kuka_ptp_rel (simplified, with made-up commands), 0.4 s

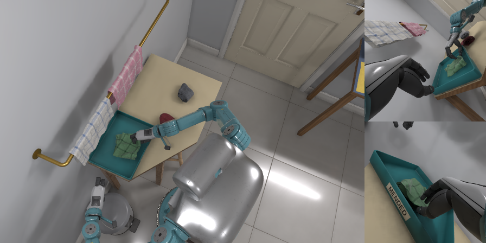R joints 41 40 -57 123 19 -53 35, 474 -65 836, 25 19 -95, 76 57 31, 21, tips 15 29 125, 21 65 126, 4 65 125. L joints 55 85 -70 126 -24 8 88, 451 220 935, 40 -41 -82, -46 68 -57, 22, tips 15 -28 124, 21 -65 125, 4 -65 125. Torso joints 258. Base. Camera 122 270 2213, 16 -38 -91, -82 -57 10

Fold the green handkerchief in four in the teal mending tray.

R: PTP_REL {A1 1.17, A2 -0.41, A3 0.38, A4 3.93, A5 -1.15, A6 -7.60, A7 4.12}
R: GRIP(21.2)
L: PTP_REL {A1 -0.08, A2 -0.01, A3 0.06, A4 -0.02, A5 0.10, A6 0.01, A7 -0.12}
